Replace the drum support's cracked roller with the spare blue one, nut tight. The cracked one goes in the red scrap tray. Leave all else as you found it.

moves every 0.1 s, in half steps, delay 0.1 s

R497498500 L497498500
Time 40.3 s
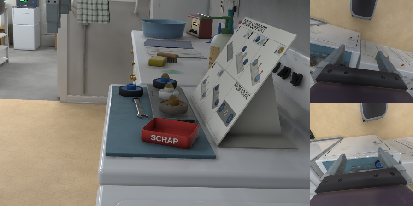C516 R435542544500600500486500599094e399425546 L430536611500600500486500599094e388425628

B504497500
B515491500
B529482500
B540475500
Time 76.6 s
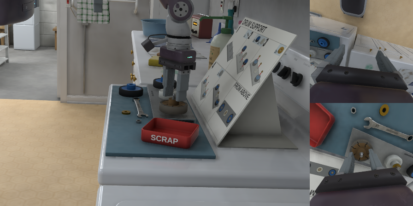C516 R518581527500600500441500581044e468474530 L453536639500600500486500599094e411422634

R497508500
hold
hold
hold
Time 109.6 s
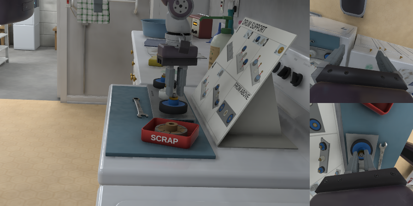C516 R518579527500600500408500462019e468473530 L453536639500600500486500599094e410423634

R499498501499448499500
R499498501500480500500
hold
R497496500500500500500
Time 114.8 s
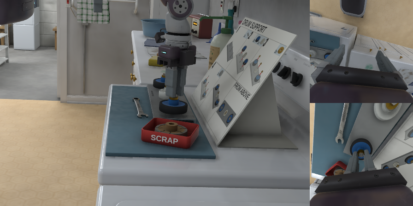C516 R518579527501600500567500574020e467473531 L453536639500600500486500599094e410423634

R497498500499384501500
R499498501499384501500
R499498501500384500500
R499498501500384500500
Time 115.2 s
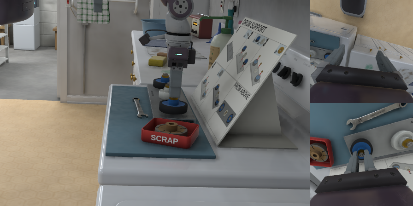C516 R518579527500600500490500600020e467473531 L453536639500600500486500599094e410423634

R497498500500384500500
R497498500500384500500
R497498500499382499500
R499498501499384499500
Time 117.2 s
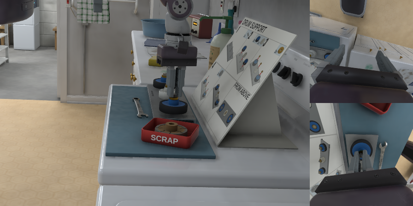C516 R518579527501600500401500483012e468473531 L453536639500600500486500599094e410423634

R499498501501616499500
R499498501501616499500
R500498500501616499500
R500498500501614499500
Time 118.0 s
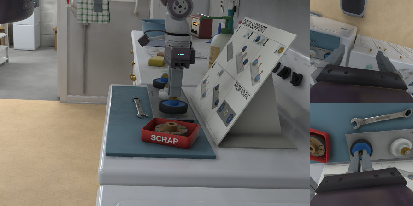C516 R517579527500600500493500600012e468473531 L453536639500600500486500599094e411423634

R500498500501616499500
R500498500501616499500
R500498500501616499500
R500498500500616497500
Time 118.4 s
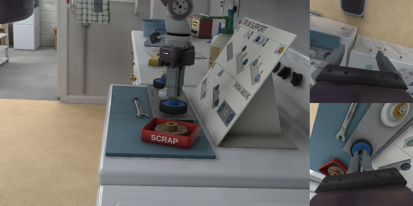C516 R518579527500600500569500572012e468473531 L453536639500600500486500599094e411423634

R499498499500616497500
R499498499501616499500
R499498499501616499500
R499498499500616500500
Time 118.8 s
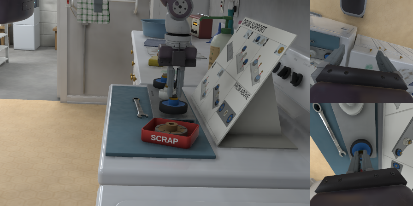C516 R518579527500600500600500497012e468473531 L453536639500600500486500599094e410423634

R499498499500616500500
R499498499499616499500
R499498499499616499500
R499498499500604500500
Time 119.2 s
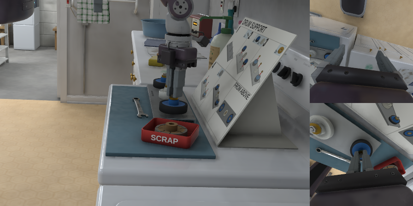C516 R518579527500600500565500424012e468473530 L453536639500600500486500599094e410423634

R499498499500586500500
R499498499499552499500
R497498500499520499500
hold
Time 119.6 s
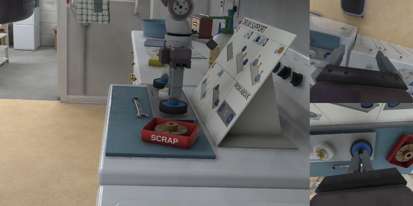C516 R518579527500600500519500402012e468473530 L453536639500600500486500599094e410423634

hold
R497498500500496500510
R497498500500488500507
R497498500500462500500
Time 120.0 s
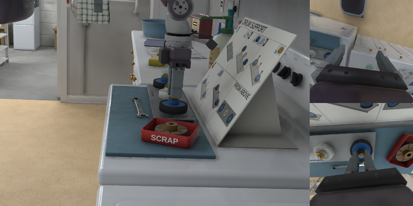C516 R518579527500600500521500402022e468473531 L453536639500600500486500599094e410423634

R497498500500432500500
R497498500500406500500
R497498500500392500500
R499498501500386500500
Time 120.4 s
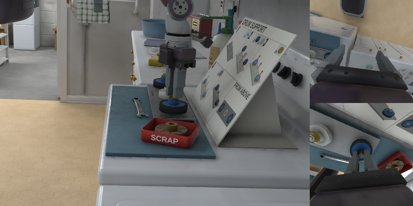C516 R518579527500600500567500426019e468473530 L453536639500600500486500599094e410423634

R499498501500384500500
R497498500500384500500
R497498500500382500500
R497498500500384500500
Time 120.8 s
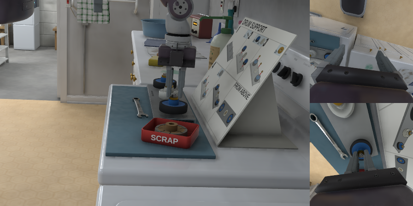C516 R518579527500600500600500500019e468473530 L453536639500600500486500599094e410423634

R497498500499384499500
R497496500499384499500
R499496501499384501500
R500498500499382501500
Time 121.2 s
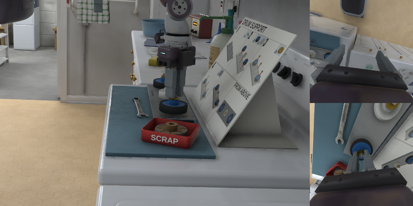C516 R518579527501600500568500574019e467473530 L453536639500600500486500599094e410423634

R499498501500384500500
R497498500500398500500
R497498500500414500500
R497498500500448500500
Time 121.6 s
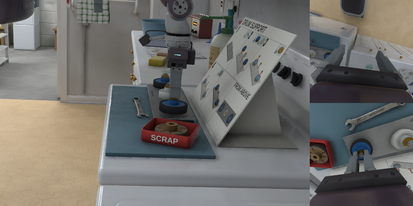C516 R518579527501600500496500600019e467473530 L453536639500600500486500599094e410423634

hold
hold
hold
R497498500500504500481
R497498500500512500500
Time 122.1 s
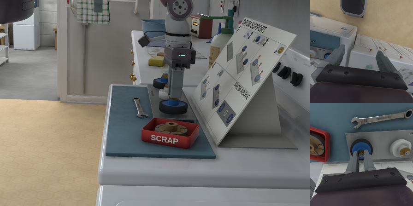C516 R518579527500600500481500598019e467473530 L453536639500600500486500599094e410423634

R499498499500538500500
R497498500500568500500
R497498500500594500500
R497498500500606500500
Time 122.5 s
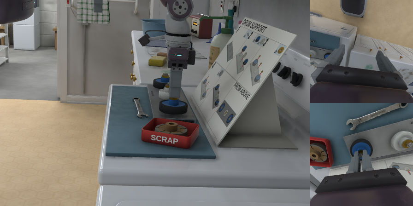C516 R518579527500600500507500600012e468473530 L453536639500600500486500599094e410423634

R497498500500614500500
R499498501500616500500
R499498501500616500500
R499498501500616500500
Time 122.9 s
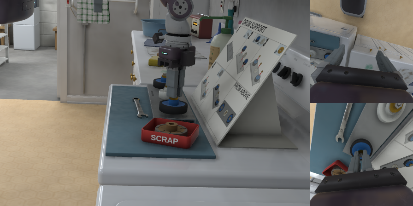C516 R518579527500600500576500565012e467473530 L453536639500600500486500599094e410423634

R499498501500618500500
R499498501500618497500
R499498501500614497500
R500498500501614499500
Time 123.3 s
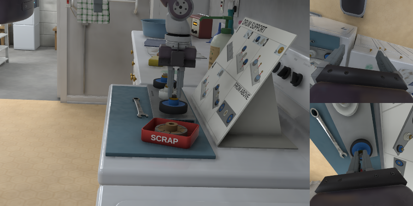C516 R518579527500600500599500487012e467473531 L453536639500600500486500599094e410423634

R500498500500604500500
R500498500500588500500
R500498500500574500500
R500498500500562497500
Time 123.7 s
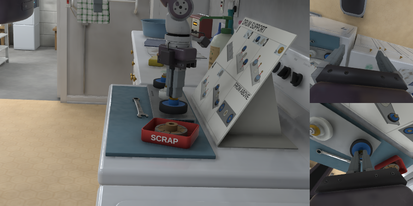C516 R518579527500600500564500424012e468474531 L453536639500600500486500599094e410423634

R500498500500552497500
R500498500501544499500
R500498500500538500500
R497498500500530500500
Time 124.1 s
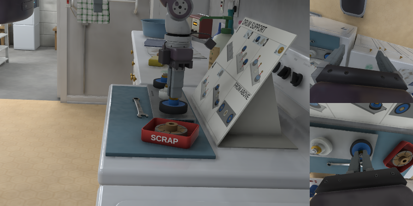C516 R518579527500600500532500405013e467474530 L453536639500600500486500599094e411423634

R497498500
R497498500500508500500
hold
hold
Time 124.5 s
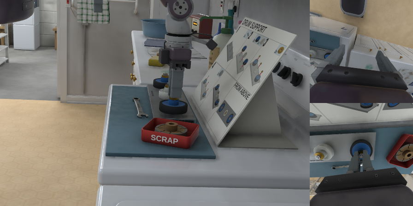C516 R518579527500600500519500402013e467474530 L453536639500600500486500599094e410423634

R497498500500502500540
R497498500500500500540
R497498500499500499540
R497498500499500499511
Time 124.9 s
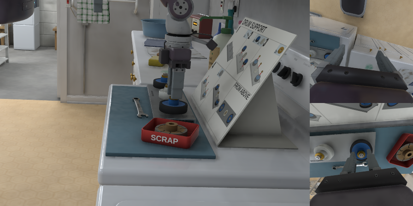C516 R518579527500600500519500402049e467474530 L453536639500600500486500599094e410423634

hold
hold
R499494501
R499482501
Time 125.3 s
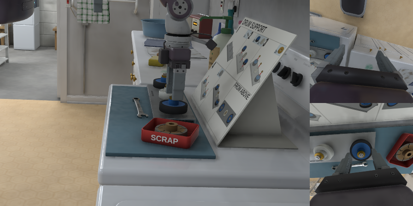C516 R518579527501600500519499402060e467473531 L453536639500600500486500599094e410423634

R497464500500502500500
R487438498
R476420498
R456414498
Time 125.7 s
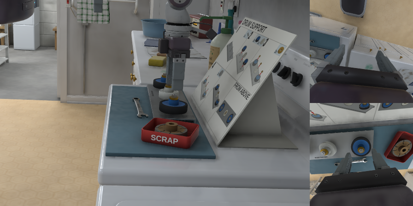C516 R517571527501600500518499402060e466468531 L453536639500600500486500599094e410423634

R439420498501502501500
R436438498
R442458498
R456476498
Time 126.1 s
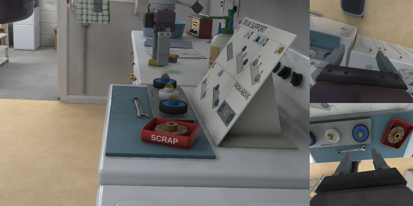C516 R506556527501600500517500401060e457451530 L453536639500600500486500599094e410423634

R467486498
R482492498
R492496500
hold
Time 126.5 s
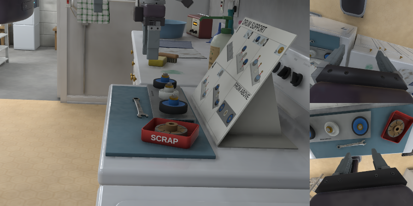C516 R500554526500600500517500401060e452445530 L453536639500600500486500599094e411423634

hold
hold
hold
hold
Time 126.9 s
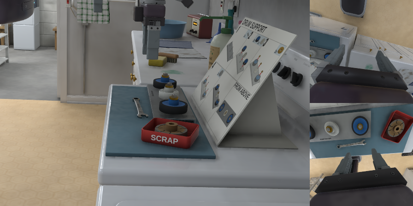C516 R500554526500600500517500401060e452445530 L453536639500600500486500599094e411423634

hold
hold
hold
hold
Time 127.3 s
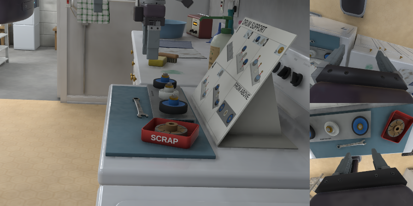C516 R500554526500600500517500401060e452445530 L453536639500600500486500599094e411423634

done
